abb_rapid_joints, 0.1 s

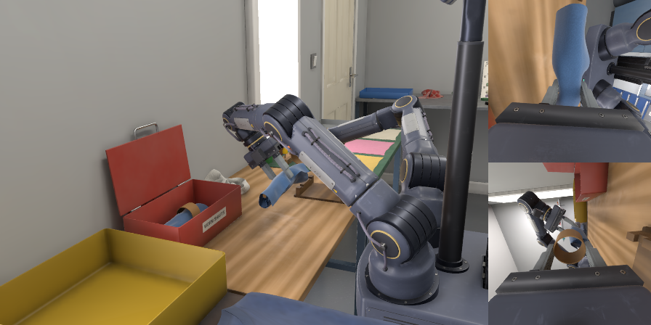R joints 69 50 55 82 27 88 -22, 456 -284 153, 4 100 0, 0 0 -100, 59. L joints -21 57 17 55 -3 107 -50, 432 -50 141, -60 -8 -80, -80 7 59, 39. Torso joints 422. Camera -61 1112 560, 45 -85 -28, -89 -46 -4
T_ROB_R: MoveAbsJ [68.6,50.5,55.1,82.2,26.9,88.3,-22.1], vmax, fine, tool0;
T_ROB_R: g_MoveTo 58.8;
T_ROB_L: MoveAbsJ [-21.4,57.1,16.7,54.5,-3.3,107.4,-50.5], vmax, fine, tool0;
T_ROB_L: g_MoveTo 39.1;
Set_torso [421.8];

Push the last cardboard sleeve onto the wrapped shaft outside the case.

T_ROB_R: MoveAbsJ [70.8,48.8,55.9,87.0,28.1,85.2,-24.1], vmax, fine, tool0;
T_ROB_R: g_MoveTo 56.7;
T_ROB_L: MoveAbsJ [-18.8,57.6,18.4,54.5,-0.8,107.2,-53.2], vmax, fine, tool0;
T_ROB_L: g_MoveTo 29.9;
